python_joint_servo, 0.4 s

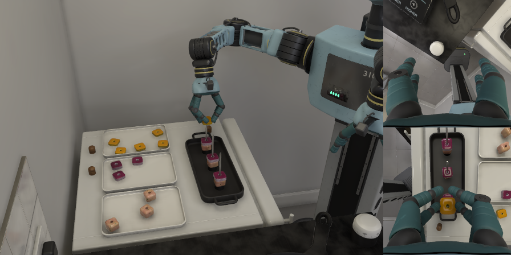R joints 115 105 -107 129 -78 79 -120, 370 -334 148, 23 34 -91, 82 -57 -1, 7, tips 19 -14 128, 19 10 127, -19 23 130, -19 -21 130. L joints 118 47 -89 109 -64 104 -25, 399 164 283, 0 0 -100, 0 -100 0, 112, tips 19 66 131, 19 -66 131, -19 -66 131, -19 66 131. Torso joints 684. Base. Camera 1164 384 837, -59 -59 -56, -70 71 -1
right.servo_j([2.011, 1.827, -1.859, 2.246, -1.355, 1.384, -2.100])
right.gripper.move(0.007)
right.move_thumb(0.019, -0.014, 0.128)
right.move_index(0.019, 0.010, 0.127)
right.move_middle(-0.019, 0.023, 0.130)
right.move_ring(-0.019, -0.021, 0.130)
left.servo_j([2.063, 0.829, -1.552, 1.910, -1.121, 1.812, -0.431])
left.gripper.move(0.112)
left.move_thumb(0.019, 0.066, 0.131)
left.move_index(0.019, -0.066, 0.131)
left.move_middle(-0.019, -0.066, 0.131)
left.move_ring(-0.019, 0.066, 0.131)
torso.move(0.684)
base.move(0.000, 0.000, 0.000)

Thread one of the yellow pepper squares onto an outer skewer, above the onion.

right.servo_j([2.020, 1.818, -1.842, 2.240, -1.336, 1.404, -2.091])
right.gripper.move(0.036)
right.move_thumb(0.019, -0.027, 0.131)
right.move_index(0.019, 0.027, 0.131)
right.move_middle(-0.019, 0.027, 0.131)
right.move_ring(-0.019, -0.027, 0.131)
